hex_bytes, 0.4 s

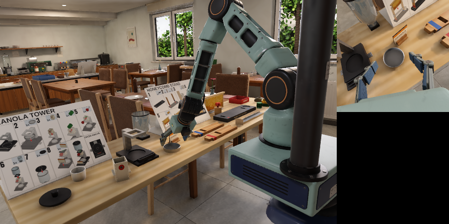R -1 429 1056, -27 74 61, 92 0 40, 106. Base. Camera 490, -2 26 96, 100 6 0

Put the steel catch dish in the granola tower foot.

8177C78008057EA803382800800800
